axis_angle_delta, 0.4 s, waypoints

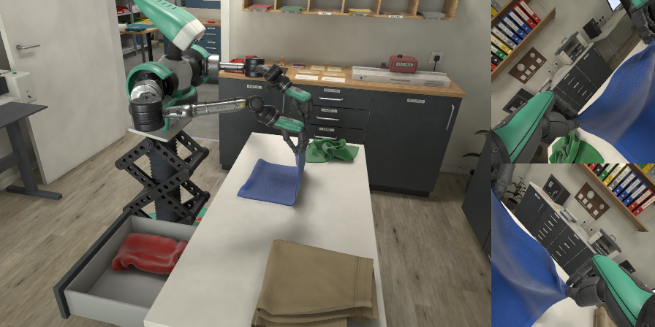R 642 -305 996, 29 1 -96, 92 27 28, 1, tips 15 38 125, 21 54 127, 3 54 126, -13 47 122, -28 49 109. L 634 -38 1007, 28 0 -96, -93 26 -27, 0, tips 15 -47 124, 23 -56 127, 5 -46 124, -12 -47 122, -28 -49 110. Base. Camera 740 -1414 1520, -22 86 -47, 97 26 2

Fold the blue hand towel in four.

right position: 4.3 0.0 1.5; rotation: -0.12 -0.96 -0.25 1.5; gripper: 0.0; thumb: 0.4 3.4 -1.7; index: -0.1 -2.3 -1.0; middle: 0.1 -1.2 -0.6; ring: 0.0 0.0 0.0; little: 0.1 0.0 0.0
left position: 4.2 0.0 1.6; rotation: 0.00 -1.00 0.01 1.6; thumb: 0.4 -3.1 -1.6; index: -0.4 2.3 -1.0; middle: 0.0 0.5 -0.3; ring: 0.0 0.0 0.0; little: 0.0 0.0 0.0
base: 0.0 0.0 0.0
